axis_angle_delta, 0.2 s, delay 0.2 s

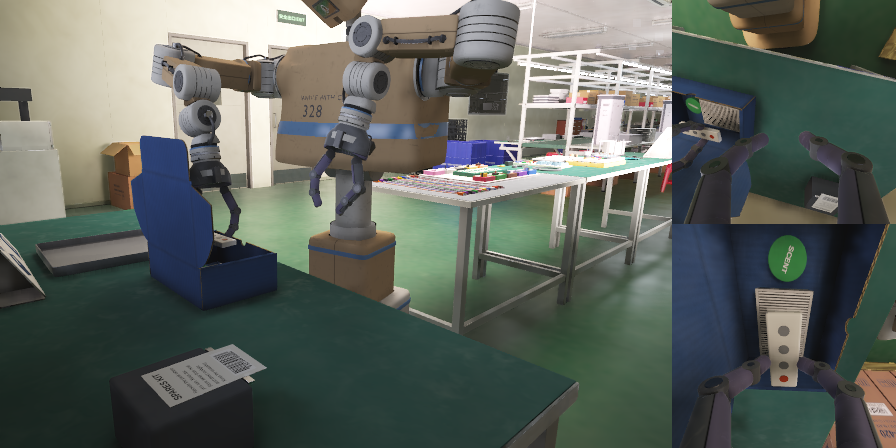R 427 -66 915, 6 22 -97, -97 25 0, 29, tips 0 -23 146, 0 22 146. L 350 157 993, 24 -18 -95, 3 98 -18, 34, tips 0 25 146, 0 -25 147. Base. Camera 1079 651 1159, -81 -53 -23, -55 83 1

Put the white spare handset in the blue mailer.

right position: 0.1 -0.1 -4.9; gripper: 1.5; thumb: 0.0 1.3 -0.4; index: 0.0 -1.9 -0.7
left rotation: -0.97 0.23 0.08 0.1; index: 0.0 0.0 0.0
base: 0.0 0.0 0.0
